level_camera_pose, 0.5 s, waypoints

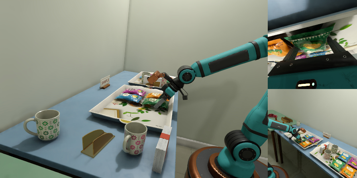R 175 344 852, -51 85 15, -27 0 -96, 97. Camera 366, 3 31 95, 99 -11 0
R544586463449585515473500404097

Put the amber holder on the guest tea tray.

R541576456451587508483500401097
